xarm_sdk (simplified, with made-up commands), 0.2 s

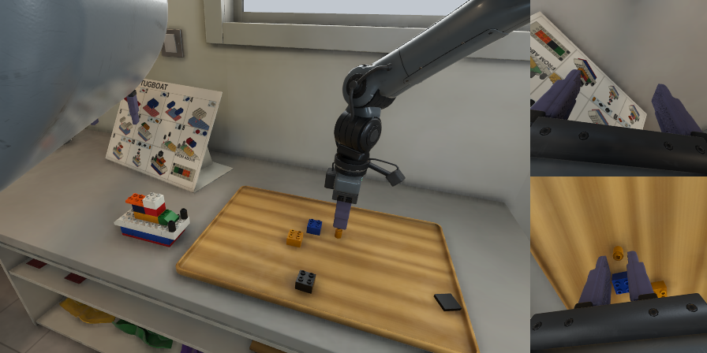R 352 -433 60, 0 0 -100, -90 44 1, 25. L 631 113 209, 0 0 -100, 0 100 0, 94. Base. Camera -158 -197 451, 87 -10 -47, -11 -99 2
right.set_servo_cartesian([351.9, -432.6, 59.9, 179.7, 0.1, -115.9])
right.set_gripper_position(224)
left.set_servo_cartesian([631.4, 113.4, 209.2, 180.0, 0.0, -180.0])
left.set_gripper_position(850)
base.move(0.0, 0.0, 0.0)

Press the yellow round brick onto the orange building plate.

right.set_servo_cartesian([352.4, -432.5, 56.0, 179.7, 0.1, -115.9])
left.set_servo_cartesian([631.5, 113.4, 209.3, 180.0, 0.0, -180.0])
base.move(-0.1, 0.0, 0.0)
